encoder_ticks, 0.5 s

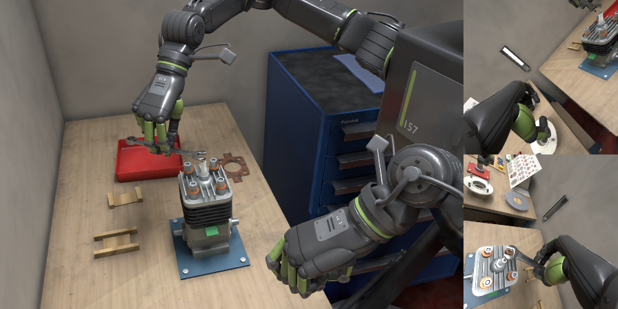R joints 122 57 -120 100 108 -47 -6, 521 -232 256, 3 -1 -100, 73 68 1, 9, tips 15 34 124, 24 58 125, 6 59 125, -10 43 56, -22 42 51. L joints 100 55 -91 130 69 -70 57, 423 137 234, 0 0 -100, -92 39 0, 18, tips 17 -23 106, 17 -70 108, 6 -44 74, -10 -40 66, -21 -39 60. Torso joints 424. Base. Camera 659 437 706, -31 -76 -57, -92 38 0
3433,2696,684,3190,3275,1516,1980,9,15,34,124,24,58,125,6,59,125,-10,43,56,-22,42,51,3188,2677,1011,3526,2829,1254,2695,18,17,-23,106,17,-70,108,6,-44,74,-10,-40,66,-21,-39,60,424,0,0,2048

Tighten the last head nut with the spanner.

3537,2888,662,3483,2861,1271,2701,0,16,43,121,23,52,124,6,55,124,-11,42,56,-21,41,51,3188,2676,1010,3523,2828,1255,2693,18,17,-23,106,17,-70,108,7,-44,74,-10,-40,66,-21,-39,60,424,0,0,2048
